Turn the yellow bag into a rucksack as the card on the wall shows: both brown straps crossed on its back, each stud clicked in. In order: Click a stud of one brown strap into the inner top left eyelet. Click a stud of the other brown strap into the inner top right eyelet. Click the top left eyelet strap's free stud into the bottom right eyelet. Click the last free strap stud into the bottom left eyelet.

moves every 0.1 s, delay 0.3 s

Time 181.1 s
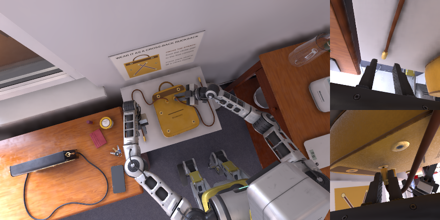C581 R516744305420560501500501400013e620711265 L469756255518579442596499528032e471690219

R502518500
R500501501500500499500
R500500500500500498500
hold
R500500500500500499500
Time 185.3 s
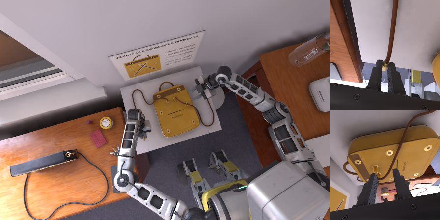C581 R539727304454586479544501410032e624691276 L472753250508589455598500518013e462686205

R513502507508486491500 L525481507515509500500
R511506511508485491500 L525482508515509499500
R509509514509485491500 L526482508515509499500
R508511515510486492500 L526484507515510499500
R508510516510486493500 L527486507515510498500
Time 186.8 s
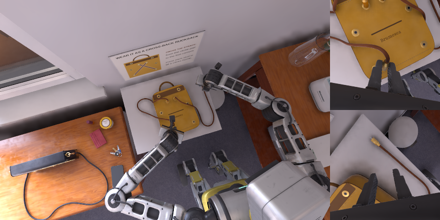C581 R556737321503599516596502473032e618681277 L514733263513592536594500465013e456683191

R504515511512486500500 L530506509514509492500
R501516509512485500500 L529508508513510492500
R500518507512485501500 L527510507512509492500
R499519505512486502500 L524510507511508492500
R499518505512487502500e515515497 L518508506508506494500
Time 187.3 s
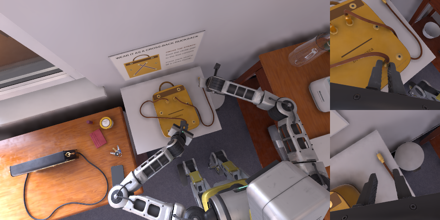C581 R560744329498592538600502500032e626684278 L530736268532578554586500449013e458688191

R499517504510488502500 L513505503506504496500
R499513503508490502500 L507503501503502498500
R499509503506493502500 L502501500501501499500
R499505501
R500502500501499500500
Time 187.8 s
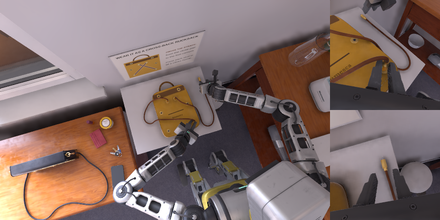C581 R559754332484582555596501526032e634691277 L542740271548562561579500438013e460696192

hold
hold
hold
hold
L500502501
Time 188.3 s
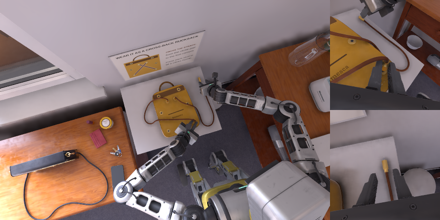C581 R559756333479579558594501533032e635692276 L542741271549561562578500437013e460696191

L500504501
L501505500
L501505500
L500506500
L499506500e500499501
L499507500
L499509500
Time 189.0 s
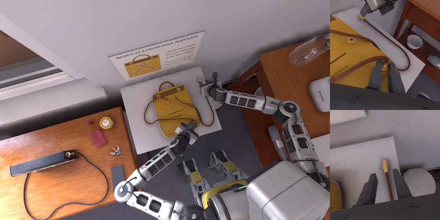C581 R559756333479579558594501533032e635692276 L542742271549561562578500437013e461697192

L499511500
L499512499
L498513499
L498515499
L498516498
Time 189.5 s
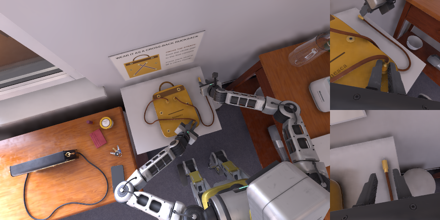C581 R559756332479579558594501533032e635692276 L543744271550560562578500437013e461698191

L498515499
L498517498
L500500501500500500500
hold
hold
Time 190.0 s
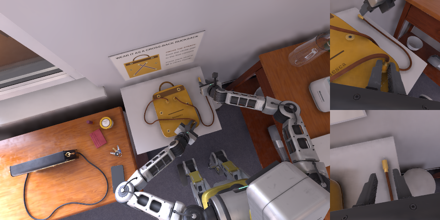C581 R559756332479579558594501533032e635692276 L543746271551559563578501437013e461699191

hold
hold
hold
L500497500
L500496500
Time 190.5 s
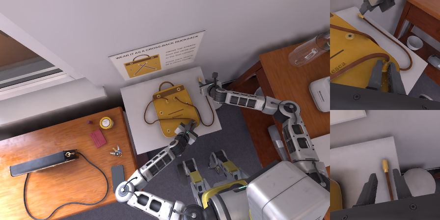C581 R559756333479579558594501533032e635692276 L543746271551559563578500437013e461699191

hold
hold
hold
L500500500500500500500
hold
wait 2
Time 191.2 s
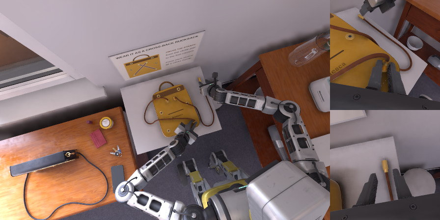C581 R559756333479579558594501533032e635692276 L542745272550559563578501437013e461699191

R499505503 L500499500500500500519
R498509507
R497514510
R496516512500500499500
R496516511
R496513509 L499500499
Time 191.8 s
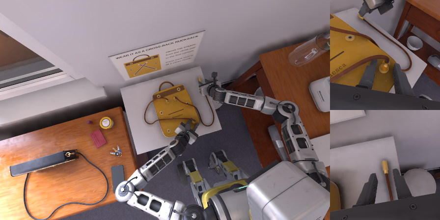C581 R559758334479579558594501533032e634693276 L543745272551559563578500437032e461699191

R498509506 L498497498
R499505504500500500468 L497494496501500500505
L494488493
L490483490499500500500
L483478489498500501500
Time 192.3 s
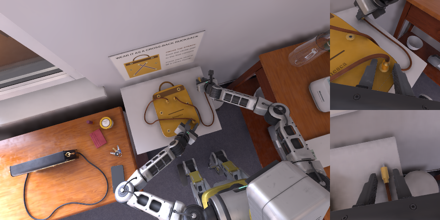C581 R557766339480579558595500533032e627696274 L542745271550559563578500437032e461699190

L476476490497500502506
R500500500 L466476495496501503500
R500499500500501500500 L459478499495501504506
R501494498498503500500 L453481503495500504500
R502486495496505499500 L450484506494500504506
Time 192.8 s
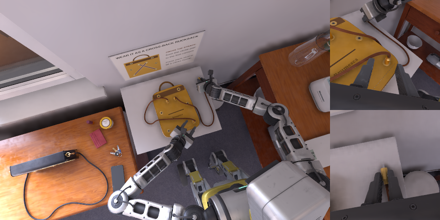C581 R557766340480579558594500533013e626697274 L535735266549561562578501437043e456688183

R505478492493508498500 L449484507494501505500
R505473489491511498500 L450484506494501505505
R504470486489513498500 L450484506494501504500
R501470483488515498500 L450484506494501504500
R496473481488515499500 L453485506495501505500
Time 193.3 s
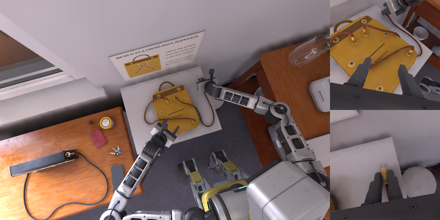C581 R558761338485582555597501526013e627694275 L509725268544571555577501437055e453676174

R493478478488515499500 L458487506495500505500
R492481477488515500500 L467491504496500503500
R490481477488515501500 L476493503497500502500
R489482477488514501500 L487496502
R489482477488514502500 L496499501
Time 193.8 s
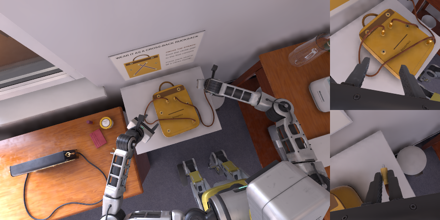C581 R558746328500592538600501499013e623685277 L483717271539580546576500435060e453673174

R490483477488515503500
R490483477488515504500
R490482477489514504500
R489482476489514504500
R488484476489514505500
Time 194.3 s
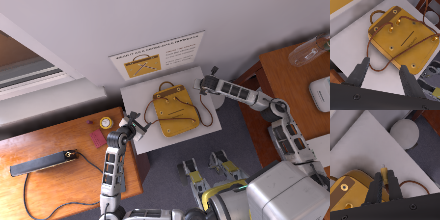C581 R552736316504599516596501471013e615681276 L477715272538581544576500435060e453673176

R487487477490515506500
R486492477490515507500
R484496477490515507500
R481499478491514508500
R479502478491514508500
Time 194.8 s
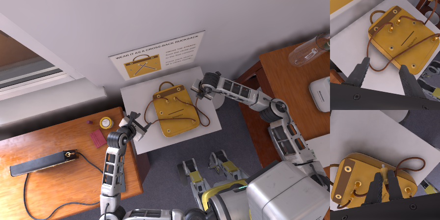C581 R546727303496600496584501446013e613680276 L477715272538581544576500435060e453673175

R480503477491514509500e501518497
R480503477492515509500
R480502478493515510500
R479502477493514510500 L500499500
R479503477494514510500
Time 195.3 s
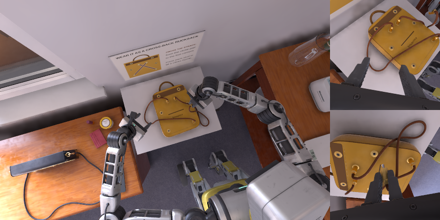C581 R536727290479596482567500425013e614686275 L477715272538581544576500435060e453673175

R479503477494515511500
R480504477495515511500
R481505478496514511500
R481508479496514511500
R481511480497515512500
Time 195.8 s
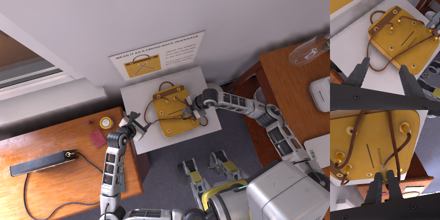C581 R524728278456587479543501410013e617696273 L477715272538581544576500435060e453673175

R482514480498515512500e506529483
R483516481498514512500
R484516482499513511500
R486514484499512510500
R489511487499510508500
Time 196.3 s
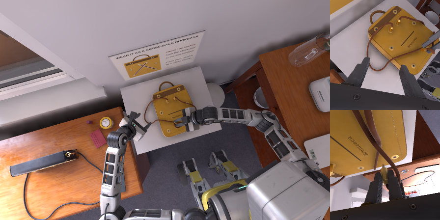C581 R514733267434575490517501401013e620709266 L477714272538581544576500435060e453673175

R492509491499507506500
R496505495
R499501499500501501500
hold
R500500500
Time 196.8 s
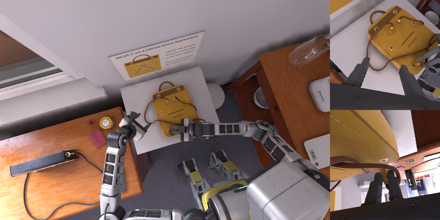C581 R507740259422562502497500400013e621721257 L477715272538581544576500435060e453673175

hold
R499501500
R499502500
R499504500
R500506500
R500506500
R500506500
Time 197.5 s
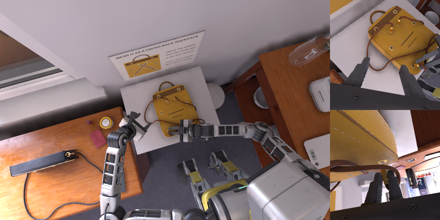C581 R507741259421562503496500400013e621722256 L477715272538581544576500435060e453673175

R500508500
R501509500
R501511500
R501512500
R502514500
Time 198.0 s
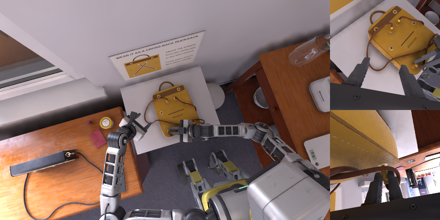C581 R507743259421561503496500400013e621723255 L477714272537581544576500435060e453673175

R502516500
R503517500
R502515500
R503517500
R499500501500500500500
